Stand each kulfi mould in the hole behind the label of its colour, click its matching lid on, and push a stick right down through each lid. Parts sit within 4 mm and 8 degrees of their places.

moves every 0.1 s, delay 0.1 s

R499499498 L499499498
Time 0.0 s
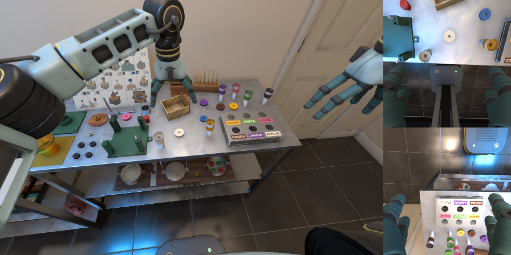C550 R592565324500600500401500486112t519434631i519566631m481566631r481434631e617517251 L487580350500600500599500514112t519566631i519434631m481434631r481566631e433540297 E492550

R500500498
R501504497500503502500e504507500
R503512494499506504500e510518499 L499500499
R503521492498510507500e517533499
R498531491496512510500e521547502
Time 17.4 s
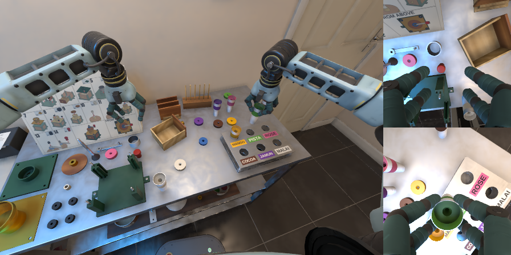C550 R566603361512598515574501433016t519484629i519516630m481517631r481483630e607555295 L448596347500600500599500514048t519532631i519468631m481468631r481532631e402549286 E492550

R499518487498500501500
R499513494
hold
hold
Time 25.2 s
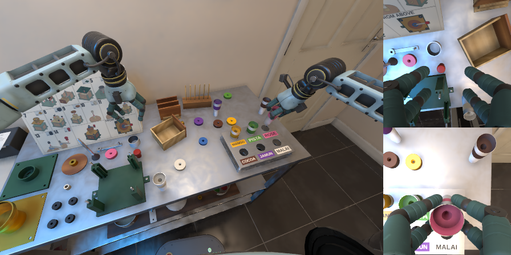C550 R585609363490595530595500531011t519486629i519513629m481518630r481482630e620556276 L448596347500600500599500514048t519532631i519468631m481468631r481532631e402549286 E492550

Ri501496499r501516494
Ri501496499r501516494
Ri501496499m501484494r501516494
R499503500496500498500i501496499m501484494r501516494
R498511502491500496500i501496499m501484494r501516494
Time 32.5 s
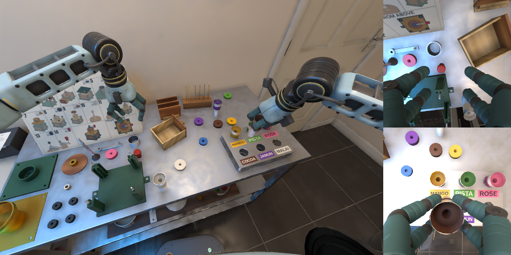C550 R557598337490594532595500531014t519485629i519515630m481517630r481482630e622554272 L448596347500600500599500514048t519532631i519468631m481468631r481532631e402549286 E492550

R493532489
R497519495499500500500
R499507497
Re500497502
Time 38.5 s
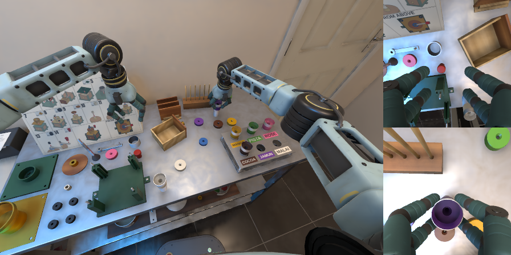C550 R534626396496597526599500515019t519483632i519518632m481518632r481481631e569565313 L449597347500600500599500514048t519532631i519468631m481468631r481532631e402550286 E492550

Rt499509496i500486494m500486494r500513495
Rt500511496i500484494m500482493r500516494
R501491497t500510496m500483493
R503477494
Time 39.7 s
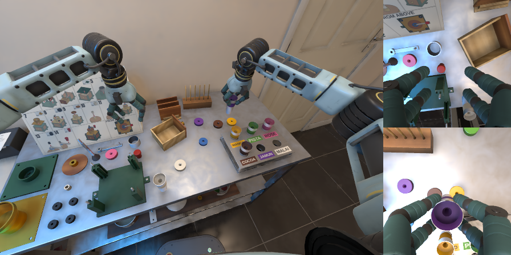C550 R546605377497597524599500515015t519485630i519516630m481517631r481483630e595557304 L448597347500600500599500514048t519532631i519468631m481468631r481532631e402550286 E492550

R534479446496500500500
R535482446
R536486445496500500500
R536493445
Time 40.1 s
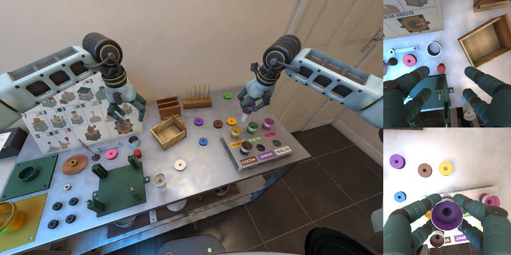C550 R557598360497598521599500515015t519485630i519516630m481517631r481483630e610555291 L448597347500600500599500514048t519532631i519468631m481468631r481532631e402550286 E492550

R533504449497500499500
R528517456497500499500
R520529467
R512535480497500500500
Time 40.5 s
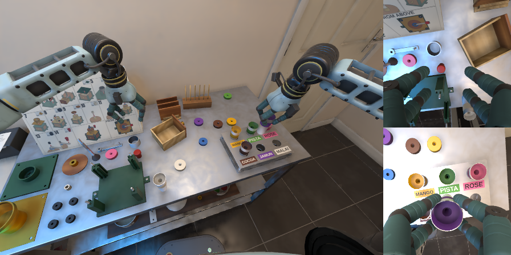C550 R569598343498598519599500515015t519485630i519516630m481517631r481483630e621554276 L448597347500600500599500514048t519532631i519468631m481468631r481532631e402550286 E492550

R505531490
R502519496
hold
hold
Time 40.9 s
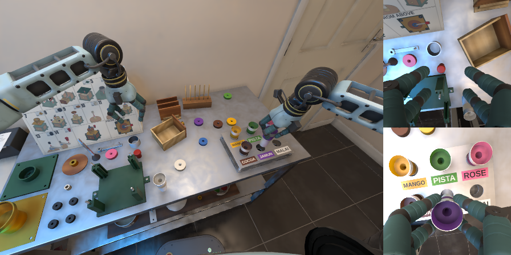C550 R572609338498599517599500515015t519485630i519516630m481517631r481483630e623555270 L448597347500600500599500514048t519532631i519468631m481468631r481532631e402550286 E492550

hold
hold
R498508499501500500500
R498518499503500499500
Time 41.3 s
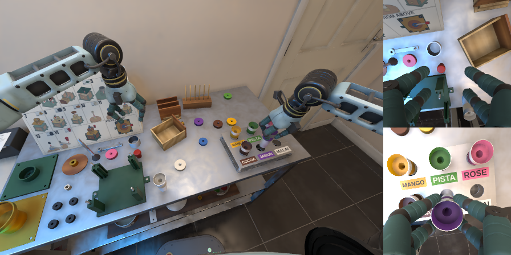C550 R572609338497599517599500515015t519485630i519516630m481517631r481483630e623555270 L448597347500600500599500514048t519532631i519468631m481468631r481532631e402550286 E492550

R498528499
R499531499
R499530498
R499526498t500507498i500490497m500488496r500512496
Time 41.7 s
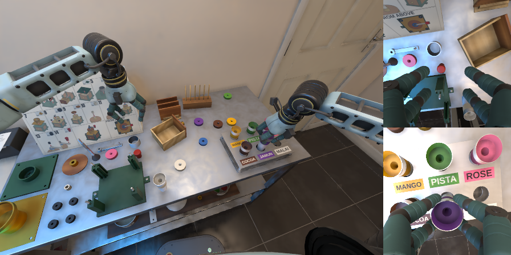C550 R572617338498598519599499515015t519485630i519516630m481517631r481483630e623556270 L448597347500600500599500514048t519532631i519468631m481468631r481532631e402550286 E492550

R499517499t500502499i500497499m500496499r500504499
Rt500499500i500501500m500501500r500499500
R500502499t500497500i500503500m500503500r500497500
Rt500495500i500505500m500505500r500495500
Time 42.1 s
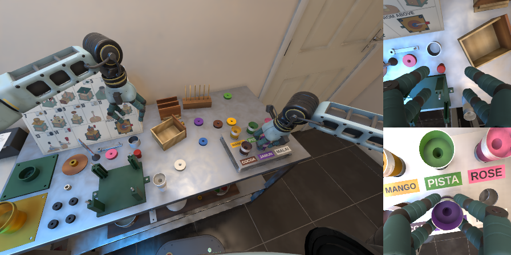C550 R572624338498598519599499515017t519484631i519517631m481518631r481482631e623558271 L448597347500600500599500514048t519532631i519468631m481468631r481532631e402550286 E492550

Rt499486500i500513500m500513500r500487500
Rt499486500i500513500r500487500
R499499499t499491500i500508500m500508500r500493500
Rt500498500m500502500
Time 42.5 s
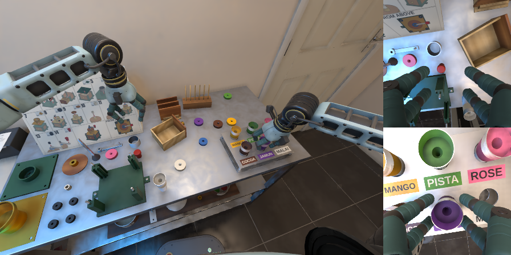C550 R572625338498598519599499515039t519472631i519527631m481528631r481472631e623558271 L448597347500600500599500514048t519532631i519468631m481468631r481532631e402550286 E492550

hold
hold
R499499499
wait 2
R499484499
R497471498
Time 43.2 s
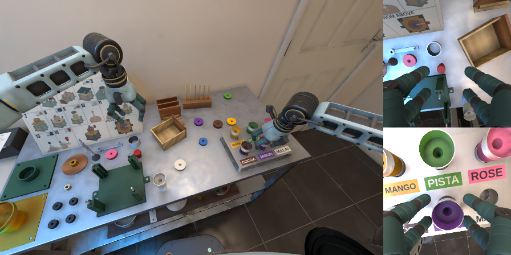C550 R572624338498598519599499515044t519470631i519530631m481530631r481470631e623558271 L448597347500600500599500514048t519532631i519468631m481468631r481532631e402550286 E492550

R488466494500502500500
R476473490498504500500
R458482484497507500500e489502526
R445490479496509500500i500499500m500498500r500501500e483502536
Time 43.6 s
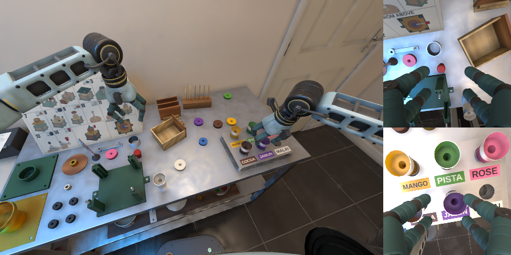C550 R567614336499598518599499512044t519470631i519530631m481530631r481470631e622556271 L448597347500600500599500514048t519532631i519468631m481468631r481532631e402550286 E492550

R437495476497510500500t500504499i500494499m500493498r500506499e477504542
R435497474497510500500t500500501i500499500m500499500r500501500
R434498473496510500500t500504500i500493499m500493499r500507499
R434497474496510501500t500500501i500501501m500502501r500499501
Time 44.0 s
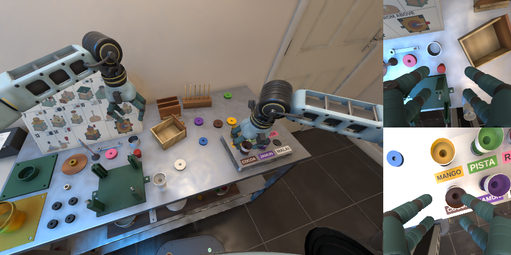C550 R546612328501599515600499500040t519471631i519527631m481527631r481472631e616557284 L448596347500600500599500514048t519532631i519468631m481468631r481532631e402549286 E492550

R434497474496510501500
R434497474496510501500t500499500
R434498474496510501500m500502500r500499500
R434498474496510501500i500501500
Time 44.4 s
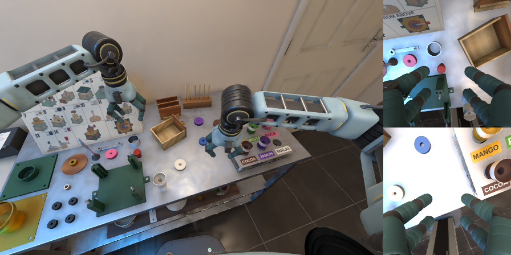C550 R524611320502599510599499488039t519472631i519528631m481528631r481472631e600560300 L448596347500600500599500514048t519532631i519468631m481468631r481532631e403549286 E492550

R435498474497510502500
R435497473497509502500
R435497473497509502500
R435498474497510502500
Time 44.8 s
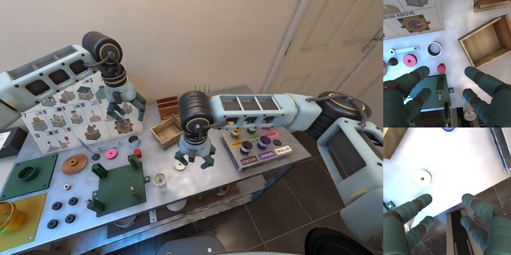C550 R502611311502600506597499477040t519472631i519528631m481528631r481472631e579563311 L449596347500600500599500514048t519532631i519468631m481468631r481532631e403549286 E492550

R437499475497510502500
R441502477497509502500
R455509482497507502500
R471515488498505502500
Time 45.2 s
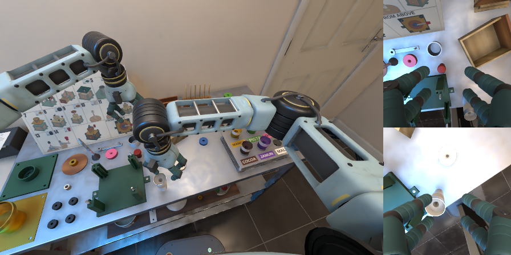C550 R480611303502600501594499466040t519472631i519528631m481528631r481472631e557564314 L449596347500600500599500514048t519532631i519468631m481468631r481532631e403549286 E492550

R486514494
R496508497
hold
hold
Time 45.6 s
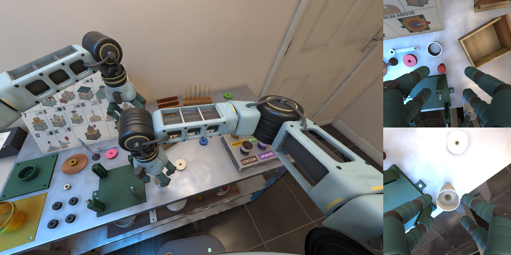C550 R475615301501600500593499463040t519472631i519528631m481528631r481472631e549566313 L449596347500600500599500514048t519532631i519468631m481468631r481532631e403549286 E492550

hold
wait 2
R502500500
hold
hold
